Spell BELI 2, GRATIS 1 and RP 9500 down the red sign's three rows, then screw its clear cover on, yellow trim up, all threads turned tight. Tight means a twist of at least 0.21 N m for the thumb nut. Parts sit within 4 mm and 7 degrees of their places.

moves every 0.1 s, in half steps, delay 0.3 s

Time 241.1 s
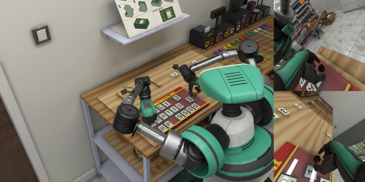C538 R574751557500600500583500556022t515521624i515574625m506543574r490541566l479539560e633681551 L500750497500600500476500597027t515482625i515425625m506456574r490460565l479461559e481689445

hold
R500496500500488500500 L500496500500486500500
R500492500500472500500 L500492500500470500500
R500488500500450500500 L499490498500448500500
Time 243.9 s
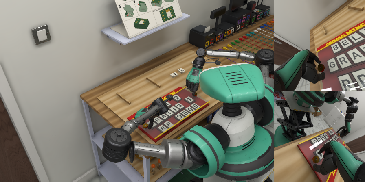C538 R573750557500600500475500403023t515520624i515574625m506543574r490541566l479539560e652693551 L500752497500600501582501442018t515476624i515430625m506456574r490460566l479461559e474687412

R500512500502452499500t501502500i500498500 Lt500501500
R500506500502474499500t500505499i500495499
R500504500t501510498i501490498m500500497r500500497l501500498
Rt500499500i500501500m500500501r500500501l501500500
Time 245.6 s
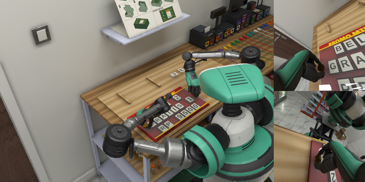C538 R573753557500600500529500404012t515528624i515566625m506543574r490540566l479539560e639692553 L500752497500600500584500445013t515473624i515434626m506457575r490460566l479461559e474687414

R500498500500570500500m500500497r500500497l501500497 L502502499497570499500i503519494m500500497r500500497l501499498
R502498499498584501500i503481494m500500497l500500498e572506484 L504502498499586498500m500500497r500500497l501499498
R503498501498592501500m500500497r500500497l500500498 L504502498499594498500t500482495m500500497r500500497l500500498
R501498502498592501500 L502504499499594498500m500500497r500500497l500500498
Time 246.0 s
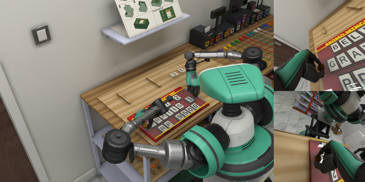C538 R573753557501600500502500400010t515529624i515564625m506544570r490540562l479540556e647694552 L499752497500600500566500425010t516471624i516436625m506456571r490460563l479461556e474690403

R502498499500588500500t503518495m500500497r500501497l500501498 L502504499499590498500
R502498499501586502500 L504504498499586498500m500500497r500499497l500499498
R502500499501584502500m500500497l500501498 L504504498499586498500
R502500499498584501500t504518494m500501498r500501499 L502504499499588498500m500500497l500499498
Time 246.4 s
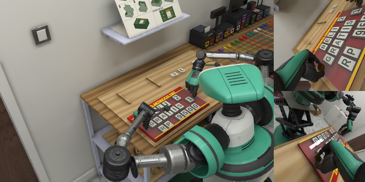C538 R573753557501600500440500420010t514529624i516564625m507544567r490540559l479540553e663697547 L499752498499600500505500400010t517471624i515436625m507456568r490460560l479460554e475695393

R502500499498588501500 L501504497498592496500
R502500499500594500500 L503506496498596496500m500499498r499499499l500499499
R504500498499596498500m500501499r499501499l500501500 L504506498497598499500
R504500498499596498500 L502504499497598499500
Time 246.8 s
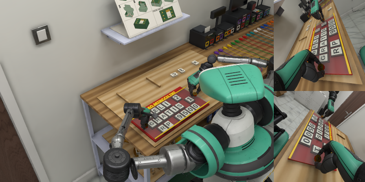C538 R573753557500600499404500471010t514529624i516564625m507544564r490542557l478541551e676703539 L499752498499600500445500416010t516471624i515436625m507456565r490459557l478459552e473698398

R502502499501596497500 L501504497497596499500r500498499e499500587
R501502497501598497500t505517495 L501504497497590499500
R501502497501600497500 L501504497498580501500t500488497i502513496r500499500
R501502497501602497500e434456548 L501504497498564501500t500497499i500503499r500501500
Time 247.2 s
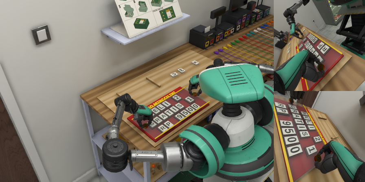C538 R574753557500600499408500540011t514530623i516565625m507545563r490543556l478542551e680705536 L500752498500600501404500472010t516471624i515436625m507455563r490458557l478458551e472699414

R501502497501602497500e412442552 L499504498498544501500t500501500i500499500e506498532
R501502497501598497500 L499504498498524501500t500501500i500498500r500501500
R499500498501588497500t502512497i501487496 Lt500501500i500498500
R499500498500566496500t500503499i500497499 Lt499502500i500497500
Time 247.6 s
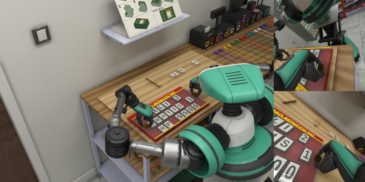C538 R574753557499600499450500587011t516529624i516565625m507545563r490543556l478542551e673701541 L500752498501600501402500520011t516472624i515436625m507455563r490457556l478458551e473699424

R499500498500544496500t499500500i500501500 Lt499507500i500492500m500500502r500501502l500501501
R499500498499522498500t500499500i500502500 Lt498509500i500490500m500501506r500503503l500500503
R500500500499508498500t501498500i501502500 Lt498509500i500490500m500500506r500501506l500501503
Rt501498500i500502500 Lt498508500i500492501m500500506l501502506
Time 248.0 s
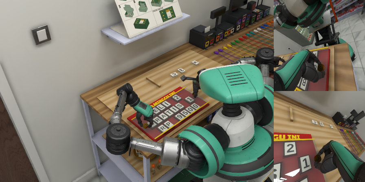C538 R574753557499600500514500599012t515528624i516565625m507545563r490543556l478542551e653692550 L500752498500600501405500530014t517473624i515434625m507455563r490458556l478458551e473699427

Rt500494500i500506500m500499503r500499502l500499501 Lm499500505r500500503
Ri499507500m500499506r500499504l500500503 Lt500501501i500499501m499501505r500500505l501502505
Rt500495500i499507500l500499504 Lt501492500i501504500m500501503r500500503l500500502
Ri499505500m500500506r500499507 Lt501484498i501511498m500500499r500499500l500500499
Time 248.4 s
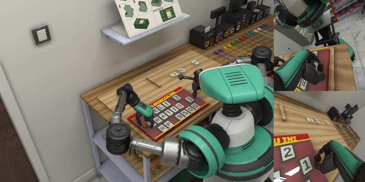C538 R574753557500600500521500598016t516526624i516568625m507545563r490543556l478542551e651691551 L500752498500600500405500530027t515482624i515425625m507456570r490460562l478460556e473699427

R500498500500492500500m500500505r500499505l501498505 L500500500498494501500t502477495i502519496m500500497r500500497l501500497
R500492500500480500500i500499500m500499505r500499505l501498503e523494492 L500494500498482501500t501483496i501515496r500500497l501499497
R500484500500462500500i500498500l501499503 L500486500500464500500t500509502i499492502m500500502r500500502l500500502
R502482499500440500500 L501480497501442502500t500511502i499490502m500500502r500500502l500500502
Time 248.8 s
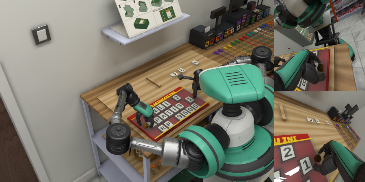C538 R574753557500600500520500598024t515521624i515576625m507544570r490541562l478541555e652691550 L500752498500600500405500530016t515475624i516431624m506457573r490460564l479461558e473699427

R503486496501418502500l501500501 L502482499501422502500t500513502i499490502m500500502e493492428
R502490499501402502500i500499500 L502490499501406502500t500505500i500497500m500500501r500500502l500500501e497488413
R500494500501394502500l500500501 L500494500502400499500t500500499i500501500m500500501e502494409
R500496500501394502500 L499496498502400499500r500500501
